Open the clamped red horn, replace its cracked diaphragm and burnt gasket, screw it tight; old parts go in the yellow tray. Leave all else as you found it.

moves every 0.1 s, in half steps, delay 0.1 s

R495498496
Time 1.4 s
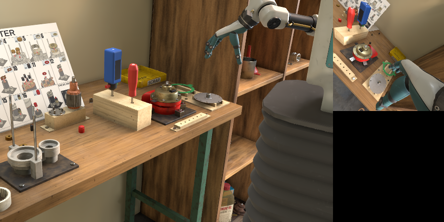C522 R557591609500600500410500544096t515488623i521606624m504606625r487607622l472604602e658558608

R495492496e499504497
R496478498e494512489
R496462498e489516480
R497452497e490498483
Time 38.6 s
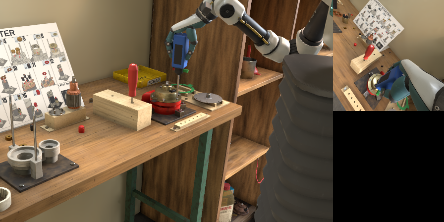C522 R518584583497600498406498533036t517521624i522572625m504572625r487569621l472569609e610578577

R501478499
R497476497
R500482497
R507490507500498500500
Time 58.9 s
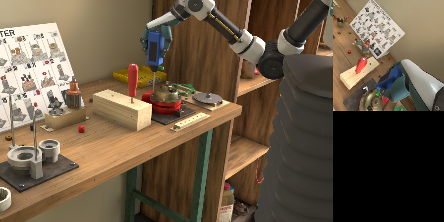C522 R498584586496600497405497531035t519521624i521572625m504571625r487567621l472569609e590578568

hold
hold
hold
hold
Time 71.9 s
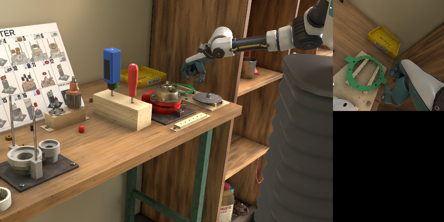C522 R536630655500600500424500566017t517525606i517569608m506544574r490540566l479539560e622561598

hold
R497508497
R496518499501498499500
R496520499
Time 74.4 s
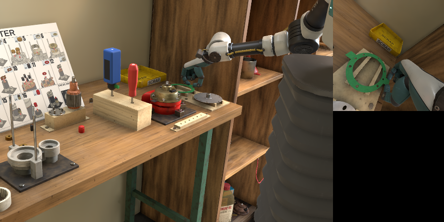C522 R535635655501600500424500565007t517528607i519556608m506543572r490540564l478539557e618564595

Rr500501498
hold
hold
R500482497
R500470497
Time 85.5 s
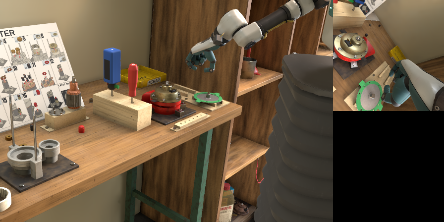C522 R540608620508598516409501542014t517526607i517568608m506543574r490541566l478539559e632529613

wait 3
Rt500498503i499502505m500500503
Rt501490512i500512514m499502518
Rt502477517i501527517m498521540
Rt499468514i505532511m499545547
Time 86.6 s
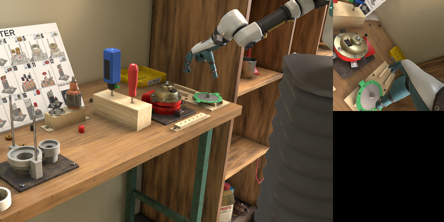C522 R540608620508598516409501542096t517490624i523605625m506600626r490541566l478539559e632528613

R497498497t499503501i500497501m500499500
R488492492499498501500t500506502i500497501m500494501r500500499l501500500
R474484482497496503500t500504501i500499500m500497500r500499500
R454476470495492503500t500505501i500501500
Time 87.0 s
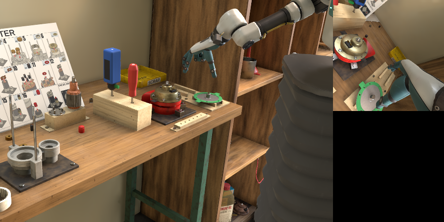C522 R538607619507599515409500541094t515492624i523601626m506601626r491541566l479539559e633532612

R437472459492490503500t500504501i500501500m500501500r499500498l500500498
R431474448492488503500t500498500i501505498r499500500l500500501
R435480441492486503500m500499500l500500501
R440486438492484503500i500500499
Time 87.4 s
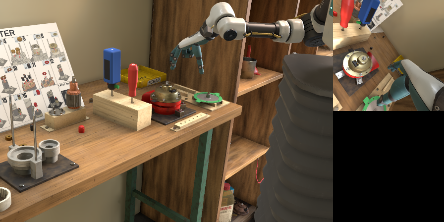C522 R525602610504600509406500534093t515494625i524602625m506602626r490540565l479539559e628558599

R447494436492484503500
R451502437492484503500i500498501
R454508440492484503500
R466522454495488503500
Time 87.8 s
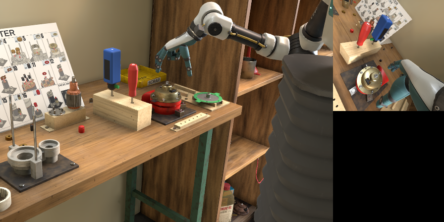C522 R513602596501600502402500522094t515492624i524602625m506601625r490540566l479539560e615574584

R483540474496494502500
R494544489
R500536497
R501520499
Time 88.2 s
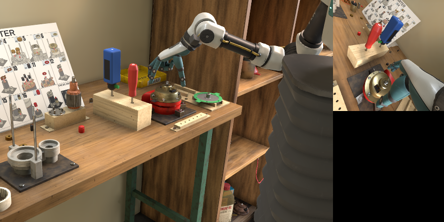C522 R509611591500600500402500518094t515492624i524601626m506601625r490540566l479539560e610580574

hold
R500498497
hold
hold
R501508499
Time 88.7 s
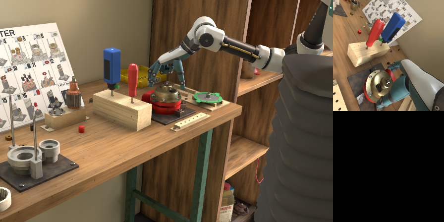C522 R510613591500600500402500518094t515492624i524601626m506601625r490540566l479539560e611581573

R501520499
R500526497
R500522497
R500512497
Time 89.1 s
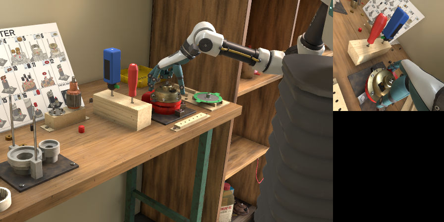C522 R510617591500600500402500518094t515492624i524601626m506601625r490540566l479539560e611581571

hold
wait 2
Rt500505500i500496500m500495500
hold
Rt500505500i500496500m500495500
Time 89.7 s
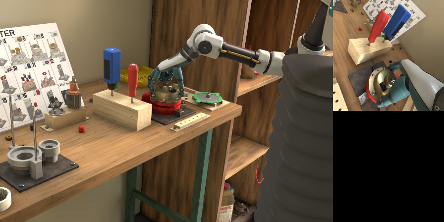C522 R510619591500600500402500518089t515495625i524599626m506599625r490540566l479539560e611582570

Rt500504500i500497500m500495500
Rt500505500i500497500m500495500
Rt500505500i500497500m500495500
Rt500505500i500497500m501500500
Rt499500500i500497500
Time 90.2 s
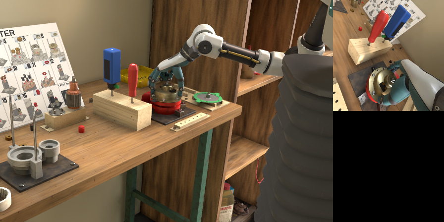C522 R510619591500600500402500518077t515502624i524593626m506594625r490540566l479539560e611582570

Ri500497500
Rt500511501m500494500r500500499l500500499
Rt501525499i499490501m499487499r500500497l500500497
Rt502537496i499483501m499481498l501500497
Rt502536495i499483500r500500497
Ri499482500m500481498r500500497l501501498
Rt502535495l501500498
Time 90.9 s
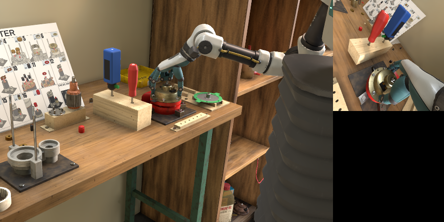C522 R510619591500600500402500518072t515505625i524592626m506592625r490540562l479540556e611582570

Rr500500497l500500498
Rr500501497l500500498
hold
Rr500501497l500501498
R501494499
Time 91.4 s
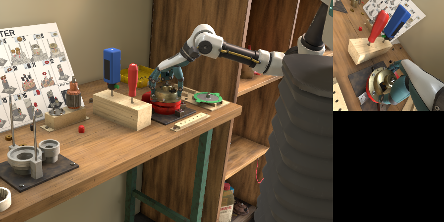C522 R510619591500600500402500518072t515504625i524592626m506592625r490541559l479540554e611582570

hold
R499490499r500501499l500501498
R500486497
R500482497
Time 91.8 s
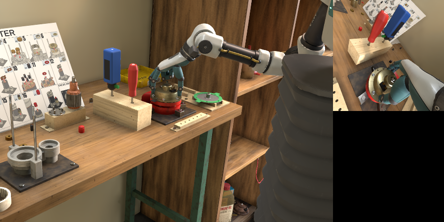C522 R510618591500600500402500518072t515504625i524592626m506592625r490541557l478541552e611582571

R501484499r500501499
R501484499
R500486497
hold
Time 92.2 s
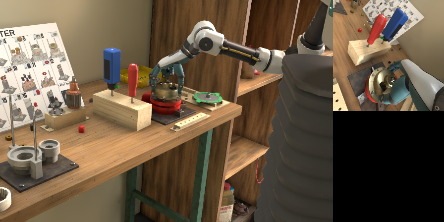C522 R510616591500600500402500518072t515504625i524592626m506592625r490542556l478542551e611581571

hold
hold
R501476499
R503458503500502500500
R507460522500514500500
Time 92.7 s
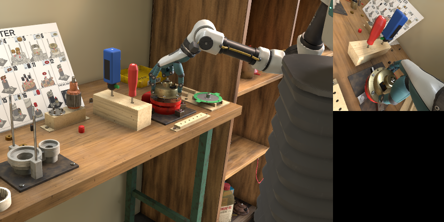C522 R510614591500600500402500518072t515504625i524592626m506592625r490542556l478542551e611581572

R512476540500526500500
R517492553501532499500
R519498560501536499500
R519500560500538500500
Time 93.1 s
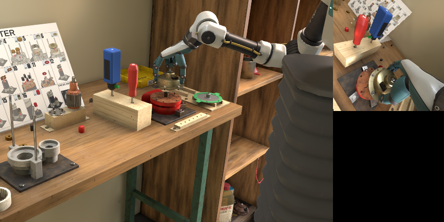C522 R512609599500600500406500534072t515504625i524592626m506592625r490542556l478542551e612578578

R519500560501536501500
R519502560503536500500
R517500559501538499500
R517500559500538500500
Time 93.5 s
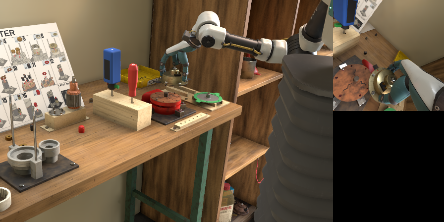C522 R516611613500600500419500559072t515504625i524592626m506592625r490542556l478542551e615574583

R519500560500536500500
R519500560501536499500
R517500559503536500500
R517500559503538500500
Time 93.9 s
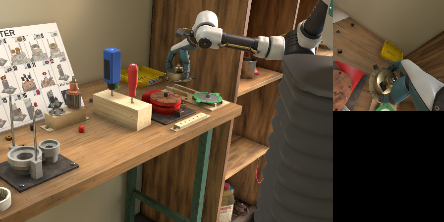C522 R520612627500600499439501579072t515504625i524592626m506592625r490542556l478542551e613572587

R519506557501536499500
R517524547500530500500
R510542533500522500500
R505546515
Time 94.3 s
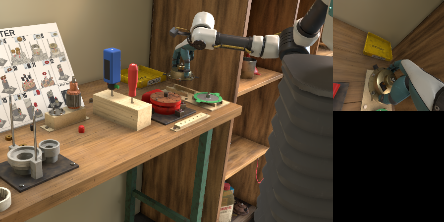C522 R524615639501600500462500592072t515504625i524592626m506592625r490542556l478542551e609571587

R503536503503504500500
R503518497
hold
R500494497
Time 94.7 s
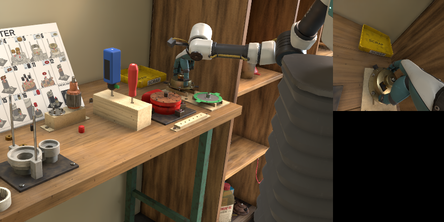C522 R524624642501600500467500594072t515504625i524592626m506592625r490542556l478542551e606573584

hold
hold
R501494499499498501500
R501496499
R501498499499500501500
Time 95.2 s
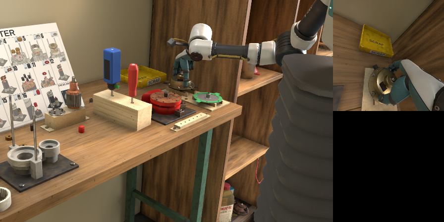C522 R524624642500600500466500594072t515504625i524592626m506592625r490542556l478542551e607573584

R501500499t501535495i497482500m501482498r500501500
R501500499
R500502497
R500504497
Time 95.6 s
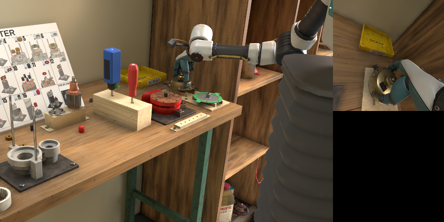C522 R524626642500600499466501594072t515504625i523592626m507592625r490543556l478542551e607573584

R500504497
R501504499
R501504499
hold
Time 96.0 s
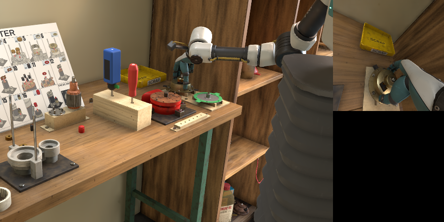C522 R524628642500600499466501594072t514505625i523592626m507592625r490543556l478542551e606574583

R503500497
hold
hold
R501494499500500500500
hold
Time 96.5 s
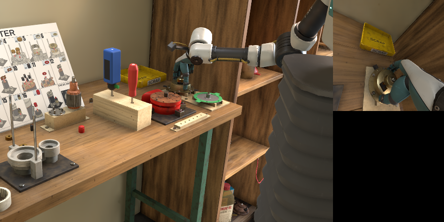C522 R524628642499600500466500594072t514505625i523592626m507592625r490543556l478542551e606574583

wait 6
R500496497t501525498i499488500m500487499
Rt500507500i500496500m500496500
Rt500499500i500501500m500501500
Rt500497500i500503500m500503500
Rt500494500i499503501m500505500
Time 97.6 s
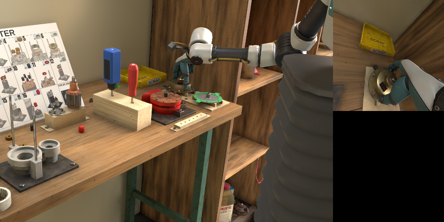C522 R524628642499600500466500594076t514502624i524593626m506594625r490543556l478542551e606574583

Rt501489500i500509500m500510500r500500503l500499501
Ri500507500m500507500r500499504l501498505
Rt501495500i500504500m500503500r500498507l500499504
Rr500499504l501499506
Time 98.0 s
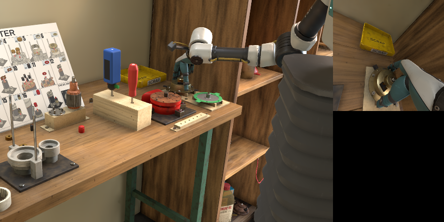C522 R524628642499600500466500594096t515492624i524602625m506602626r490542559l478540553e606574583

Ri500499500r499500503
Rt500501500r500500502l501499504
Rr500500502l500500502
R501494499
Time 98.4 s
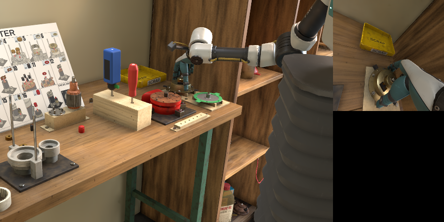C522 R524628642499600500466500594094t515492624i523601626m506601626r490541564l479539558e606574583

R501480499r500499501l500500501
R501462496r500499501
R498440493
R495430482500496500500t500508500i500493500m500493500r500499501
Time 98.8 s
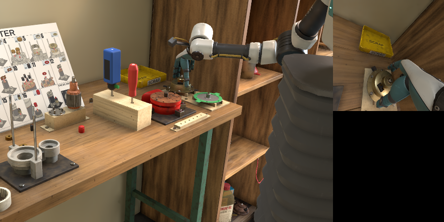C522 R524622642499600500466500594094t515492624i523601626m506601626r490541565l479539560e607573584

R489444452500490500500t500513500i500488500m500489500
R480466423499486499500t500512500m500489500
R472480408499482499500t500511500i500490500m500488500
R471486404500480500500t500513500i500489500m500488500
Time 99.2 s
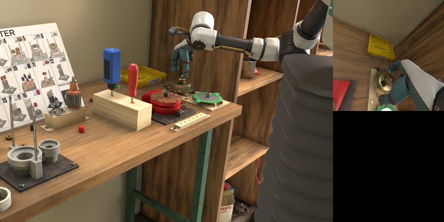C522 R521612630500600500459500591070t515505624i523590626m506591626r490540566l479539560e609573585

R471490404500482500500t500513500i500489500m500488500
R471490404500482500500t500511500i500489500m500488500
R472488405500480500500t500509500i500488500m500488500
R475492405500480500500t500509500i500488500m500489500
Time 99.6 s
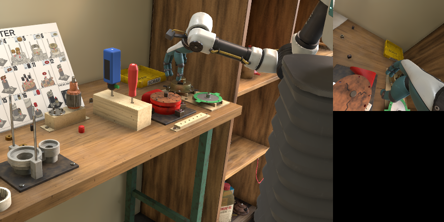C522 R515610609500600500446500584042t515519625i523576626m506576626r490540566l479539560e605581571

R475498411500482500500t500507500i500494500m500494500
R478504426500486500500t500503500i500496500m500496500
R486518455500492500500i500498499m500498499
R495526482500496500500t500505499i500496499m500496499r500501499l500500499
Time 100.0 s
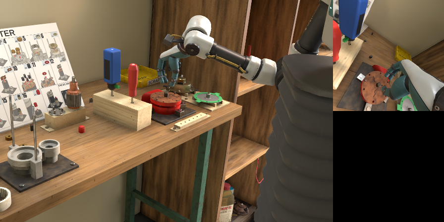C522 R510611592500600500436500577026t515526625i523567626m506567626r490540566l479539560e600586555

R501516496t500502500i501500500m500500499r500501500l501500500
Ri500501500m500501500
R501498499r500500501
hold
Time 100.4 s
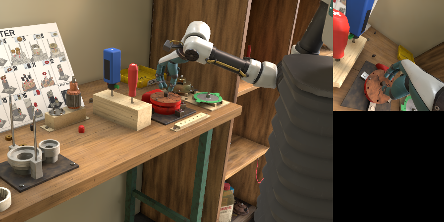C522 R509614591500600500436500576023t515528624i524566625m506566625r490541566l479539560e601587552

hold
R500498497
R501508499
R503518497
R503522497
R503518497
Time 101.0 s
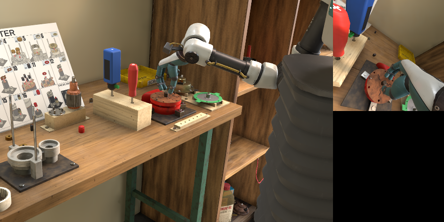C522 R510617591500600500436500577024t515528625i523566625m506566625r490540566l479539560e601587552

R501510496
hold
hold
hold
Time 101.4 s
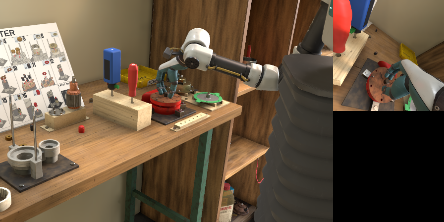C522 R510620591500600500436500577024t515528625i523566625m506566625r490540566l479539560e602587551

Rt500506500i500496501m500496501
hold
Ri500495500m500495500
Rt500505500i500493500m500494500
Rt500505500i500493500m500494500
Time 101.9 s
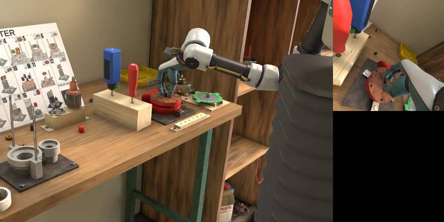C522 R510620591500600500436500577014t515533625i523562626m506562626r490540566l479539560e602587551

Rt500505500i500494500m500494500
R501498499t500502499i500497499m500498499
R501498499t500506498i499496498m500497498r500500499l500500499
Rt501510496i499495498m500496497r500500497l500500497
hold
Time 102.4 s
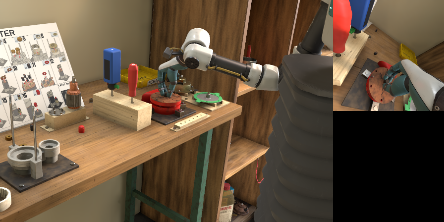C522 R510620591500600500436500577007t515535625i524557626m506558626r490540566l479539559e602587551

Rm500495498r500500497
Rr500500497l501500497
Ri499495498
Rm499495498r500500497
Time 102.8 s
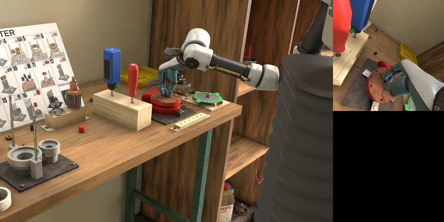C522 R510620591500600500436500577006t515536624i524557626m507558625r490540562l479539556e602587551

Rr500500497l500500498
R500492497
R501484499r499501497l500500498
R501474499
R501466499
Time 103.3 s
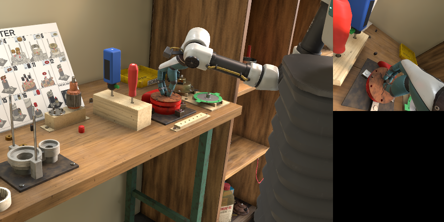C522 R510619591500600500436500576006t515536624i524556625m506558625r490540558l479539553e602587551

R500458503r500501499l500501499
R501452511
R500460535
R501480565r500501499l500501499
